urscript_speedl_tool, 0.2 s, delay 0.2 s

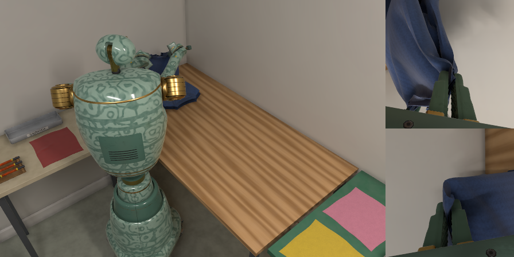R -150 994 1976, -27 44 86, 47 84 -28, 7. L -304 983 1850, -5 48 88, -61 -71 35, 6. Base. Camera 1245, -1 64 77, 100 2 0

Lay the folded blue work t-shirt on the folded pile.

speedl(in_tool([-0.003, 0.035, -0.014, -0.06, -0.08, 0.02]), a=5) # right
rq_move(243) # right
speedl(in_tool([0.003, -0.039, -0.010, 0.00, 0.00, 0.00]), a=5) # left
rq_move(239) # left
set_base([0.000, 0.000, 0.00])
